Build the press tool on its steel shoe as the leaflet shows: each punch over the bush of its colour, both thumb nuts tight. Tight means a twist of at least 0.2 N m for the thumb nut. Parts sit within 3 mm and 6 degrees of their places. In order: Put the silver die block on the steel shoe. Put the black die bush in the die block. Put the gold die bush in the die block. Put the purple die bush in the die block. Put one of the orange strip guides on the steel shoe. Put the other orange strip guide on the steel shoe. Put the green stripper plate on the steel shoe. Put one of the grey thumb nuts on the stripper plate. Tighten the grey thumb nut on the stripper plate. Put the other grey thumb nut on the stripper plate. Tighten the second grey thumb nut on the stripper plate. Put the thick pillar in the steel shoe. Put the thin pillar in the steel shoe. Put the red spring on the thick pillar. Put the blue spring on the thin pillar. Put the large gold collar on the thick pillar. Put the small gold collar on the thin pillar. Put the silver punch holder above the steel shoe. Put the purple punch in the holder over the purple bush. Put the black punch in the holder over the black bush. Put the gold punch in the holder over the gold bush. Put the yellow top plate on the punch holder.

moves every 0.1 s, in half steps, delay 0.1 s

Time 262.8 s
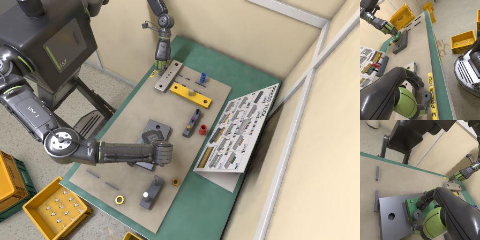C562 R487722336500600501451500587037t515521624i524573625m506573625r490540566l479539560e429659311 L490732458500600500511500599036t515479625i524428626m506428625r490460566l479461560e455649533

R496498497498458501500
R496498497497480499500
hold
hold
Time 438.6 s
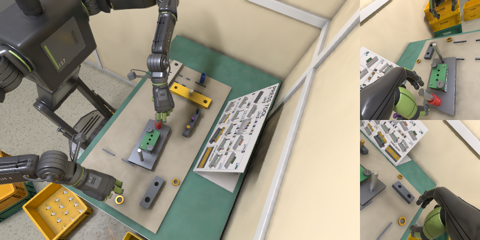C562 R457698291500600500597500475049t515515624i524579626m506579625r490540566l479539559e357642286 L494705367493600498468500595042t515482625i524425625m506425625r490460566l479461560e498639465

L500474504
L499494503
hold
hold
L508494516501500497500
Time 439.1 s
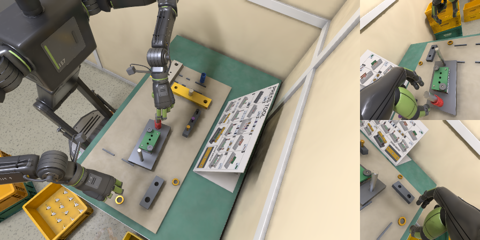C562 R457698291500600500597500475049t515515624i524579626m506579625r490540566l479539559e357642286 L494700367493600498468500595042t515482625i524425625m506425625r490460566l479461560e498636466

L520490532502500495500
L536488551501500493500
L546488566501500493500e491492558
L551490571502500495500
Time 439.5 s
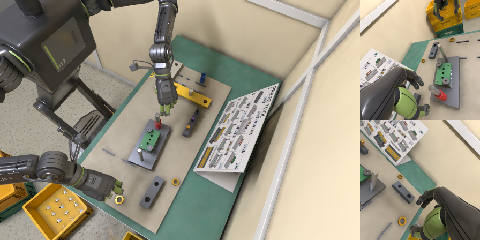C562 R457698290500600501597500475049t515515624i524579626m506579625r490540566l479539559e357642286 L499698373496600499468500595042t515482625i524425625m506425625r490460566l479461560e497635472

L550494569502500495500
L550498569
L551500571502500499500
L550504574e482510554
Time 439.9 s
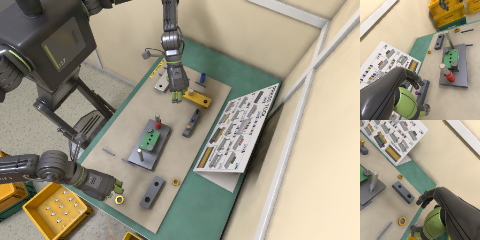C562 R457698291500600500597500475049t515515624i524579626m506579625r490540566l479539559e357642286 L510697388500600500468500595042t515482625i524425625m506425625r490460566l479461560e494636486

L549506576e480510550
L551506575e481514547
L550508574e482516540
L549510572
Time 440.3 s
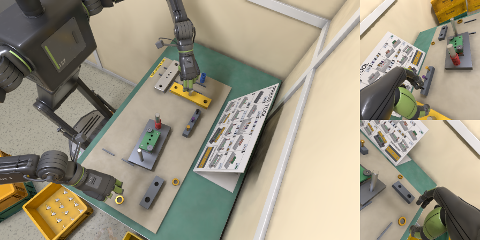C562 R457698291500600500597500475049t515515624i524579626m506579625r490540566l479539559e357642286 L522699404500600500468500595042t515482625i524425625m506425625r490460566l479461560e490638498

L549514572
L548514570
L547514568
L547516564
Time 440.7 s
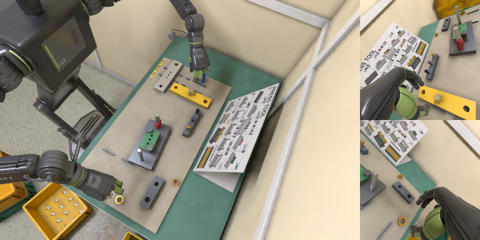C562 R457698291500600500597500475049t515515624i524579626m506579625r490540566l479539559e357642286 L533702420500600500468500595042t515482625i524425625m506425625r490460566l479461560e486642505

L546522562
L544534558e499512503
L542544553
L532542542
